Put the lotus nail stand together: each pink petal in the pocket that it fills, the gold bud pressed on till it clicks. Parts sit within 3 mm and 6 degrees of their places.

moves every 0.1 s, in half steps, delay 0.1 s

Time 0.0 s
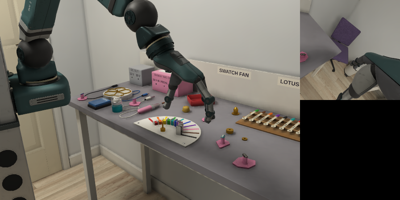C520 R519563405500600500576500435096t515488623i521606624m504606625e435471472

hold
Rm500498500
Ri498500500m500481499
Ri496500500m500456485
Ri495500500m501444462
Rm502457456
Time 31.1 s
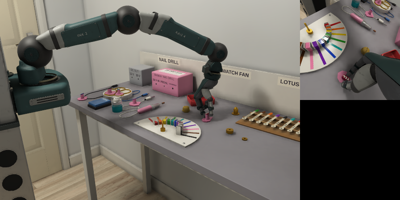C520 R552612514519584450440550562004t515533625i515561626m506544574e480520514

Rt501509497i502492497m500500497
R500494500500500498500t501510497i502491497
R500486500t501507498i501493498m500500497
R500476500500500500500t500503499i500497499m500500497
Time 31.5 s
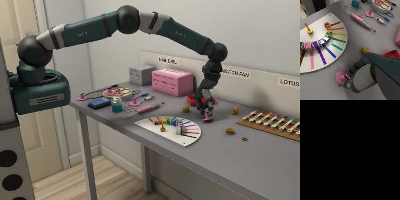C520 R552612514520584450440551562000t516536624i517558625m506544572e480519514

R500468500t500501500m500500497
R500466500m500500497
R498470500m500500497
R500482500t500503499
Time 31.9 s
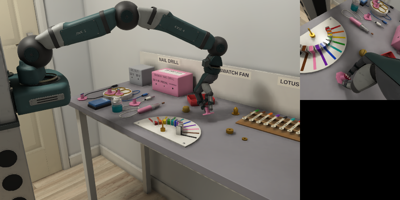C520 R552604514520584450440551562001t515535624i516558625m506544568e479515514

hold
hold
hold
R491494507500504498500
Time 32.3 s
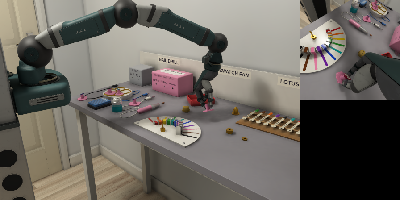C520 R552603514520584450440551562001t515535624i516558625m506544566e479514514

R480486517497508496500
R457474539497518490500
R432464560496530484500
R412460577497536480500t501504499
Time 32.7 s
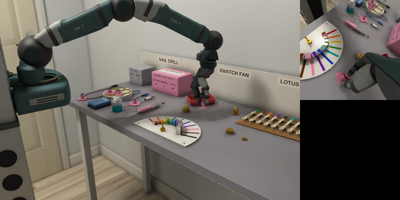C520 R545599520519582446450555567001t515535624i516558625m506544566e472500518

R407466582499538480500t501505499i500496499
R405482583501540482500t501506499i500495499m500500499
R403494585506540483500t501506498i501494498m500501498
R403498585508540483500t501507498i501493498m500501497
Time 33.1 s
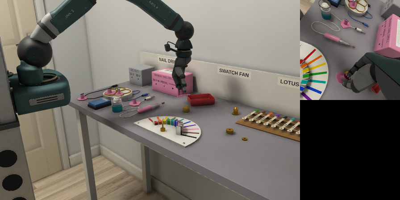C520 R524593538515580442480560577000t516536624i516558625m506544566e455482525

R405498583510538484500t501507497i501492497
R403500585514536486500
R403500585516536488500t501508498i502491497m500500499
R403498585519536489500
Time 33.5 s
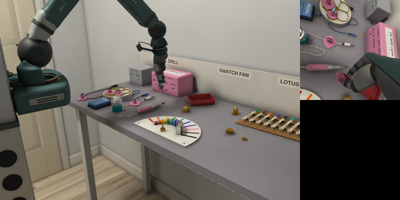C520 R506593554510583445506555583000t516537623i516557625m506545564e445474528

R403498587523534491500
R401500587525532492500
R400500587526532496500
R401498587528532500500
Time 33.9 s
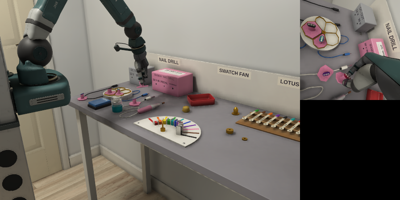C520 R482593575502591460534537586000t516537624i517557625m506545563e429467532

R401498587531530504500
R399500585531528506500
R403502583532526510500
R414510575528524510500
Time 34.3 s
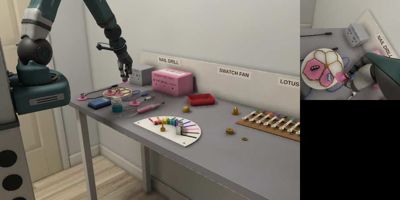C520 R461593593493598481552519583000t516537624i517557625m506545563e420465535

R428516561524518511500
R453522539515512508500
R477522520
R491516507502502502500t501506498i500493498
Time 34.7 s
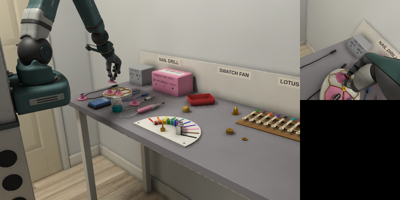C520 R449597604485599497561511578000t516537624i517557625m506545563e419467540

R497510505502500500500t501503499i500496499
Rt501502499i500497499m500499502
R500502500
Rm500499503
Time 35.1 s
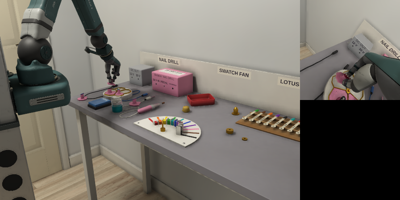C520 R448598605485599498561511579000t516536624i516557625m506544564e419468541

hold
hold
R500506498501496496500
R501514496505492491500
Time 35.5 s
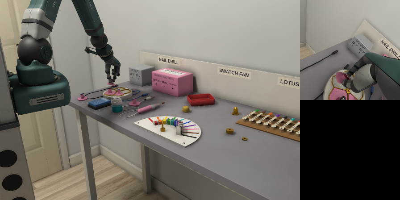C520 R448599605486599498561510579000t516536624i516558625m506544566e419468542

R501522496505492491500
R500526498503494493500
R500524500501496496500
R500518500
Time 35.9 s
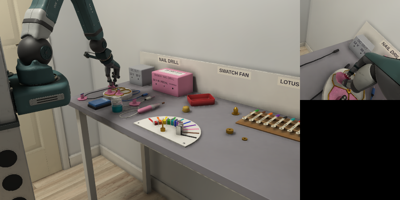C520 R448603604491600500557505582000t516536624i516558625m506544566e421470544

R500512500
R500510500
R500508500
R500506500
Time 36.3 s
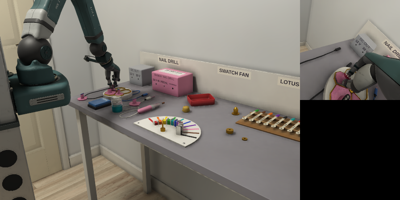C520 R448606604492600500556504582000t516536624i516558625m506544566e422472547

hold
hold
Rt499503500m500500501
hold
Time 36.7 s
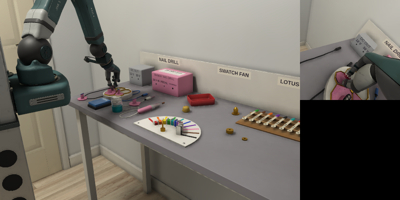C520 R448607604492600500556504582000t516536624i516558625m506544566e423473547

Rt499502499i500497499
Rt500501500i500499500
Rt501499499i500501500m500500499
Rt501497500i500503500
Rt501496500i500504500
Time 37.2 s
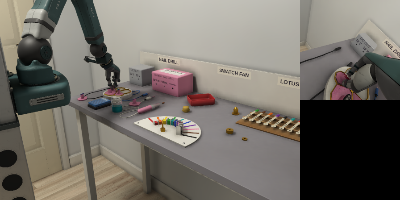C520 R448607604492600500556504582001t516535624i516558625m506544567e423473547

Rt500497500
Rt499497500i499503500m500500502
Ri499502500m500501504
R500498500t499498500i499502500m500500504
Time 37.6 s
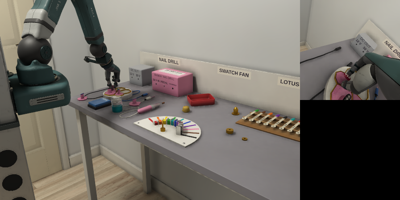C520 R448607604492600500556504582007t516531624i516562625m507544567e423473547

R500494500m500501504
R500486500m500500502
R500476500m500500502
R500466500m500500502
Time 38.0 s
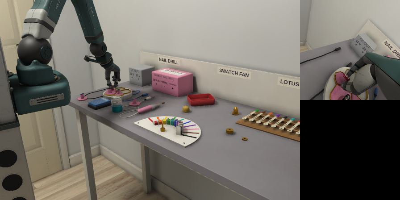C520 R448605605492600500556504582009t515530624i515564625m507544571e421471545

R500462498
R500460498m500500502
R500464500
R500472500
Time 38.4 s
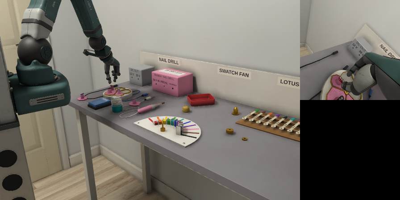C520 R448598604492600500556504582009t515530624i515564625m507544573e419467540

R500484500
hold
hold
hold
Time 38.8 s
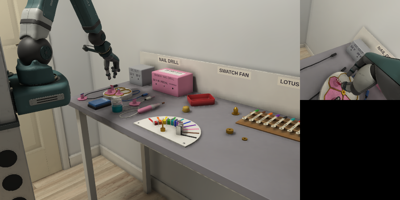C520 R448594604492600500556504582009t515530624i515564625m507544574e417466537

B500500498
B499500491
B497500480
B496500468
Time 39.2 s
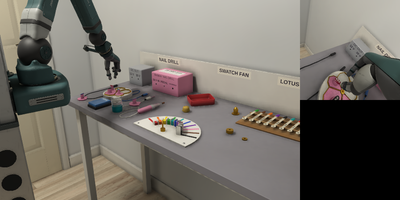C520 R450594603492600500558504581009t515530624i515564625m507544574e417466537

B495500459
R502500500 B494500450
B493500442
B492500436
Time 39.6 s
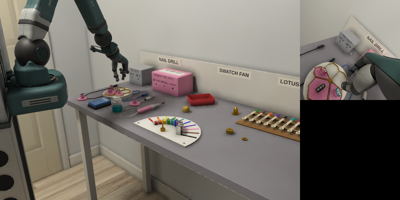C520 R464594590492600502570504571009t515530624i515564625m507544574e421466530

R500500498 B491501430
B490501426
B490501423
B490501421
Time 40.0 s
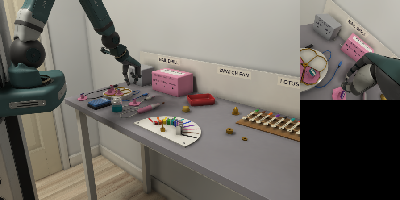C520 R477594572492600503582504557009t515530624i515564625m507544574e423466522

B490501420
B490501422
B491501425
B491501429
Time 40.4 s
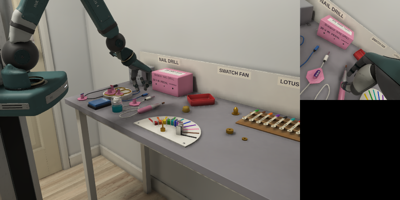C520 R488594547493600505593504535009t515530624i515564625m507544574e424466511

B492501434
B493501441
B494501449
B495501458
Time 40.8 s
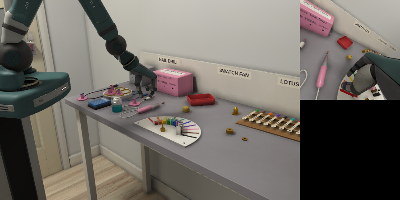C520 R493594524495600506599504516009t515530624i515564625m507544574e423466501

B496500467
R500500500 B497500477
B498500487
R500500502 B497500494
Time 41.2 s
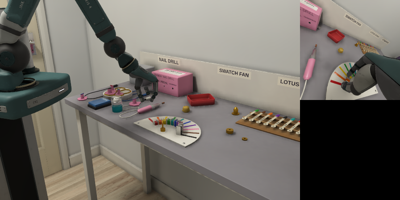C520 R493594514495600507600504507009t515530624i515564625m507544574e422466497

B491500494
B482500488
B471501480
B461501473
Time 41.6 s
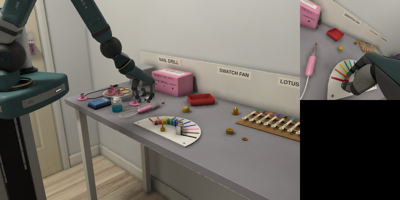C520 R488594512495600507600505503009t515530624i515564625m507544574e415466497

R498498498 B452501469
B446502464
B440502458
B436503456
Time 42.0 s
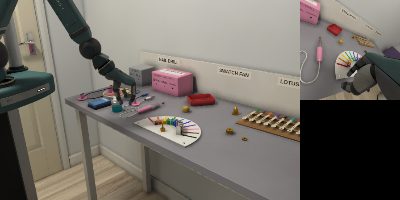C520 R468594508496600507600504492009t515530624i515564625m507544574e394466502

B434503455
B433503454
B435503456
B438503457
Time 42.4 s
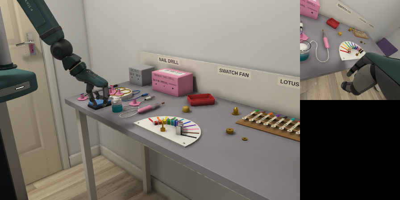C520 R445594508497600508598504480009t515530624i515564625m507544574e374466509

B442502461
B448502465
B456502469
B464501475
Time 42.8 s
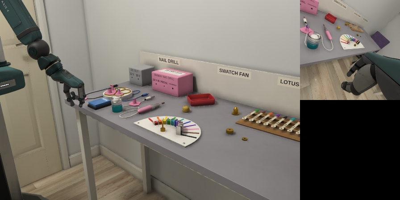C520 R422594509498600508594504467009t515530624i515564625m507544574e349466522

B474501484
R502500502 B484501490
hold
hold
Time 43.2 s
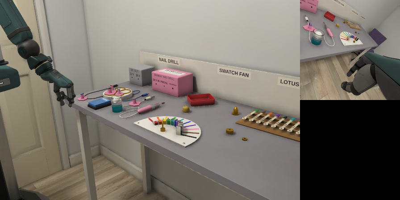C520 R416594512499600508593504464009t515530624i515564625m507544574e344466526

R502502498
hold
hold
hold
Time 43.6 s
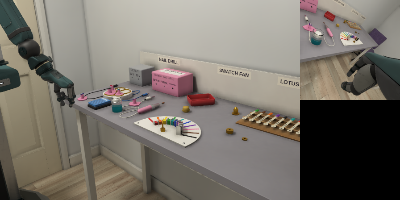C520 R416594511498600508593504464009t515530624i515564625m507544574e344466526

hold
hold
R501500506498496502500 B500500500
R500500512497490505500
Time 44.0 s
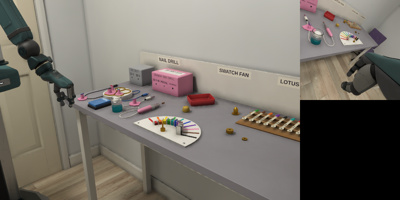C520 R416594511498600508593505464009t515530624i515564625m507544574e344466526

R502500530494478511500
R503500546490464516500
R504500558487454520500
R504500566487450522500
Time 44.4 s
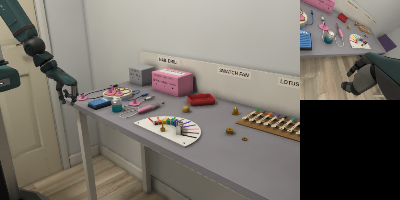C520 R416594518488599500598512484009t515530624i515564625m507544574e344466528

R502500568487448520500
R502500570487446520500
R502500570487446520500
R502500570489446520500
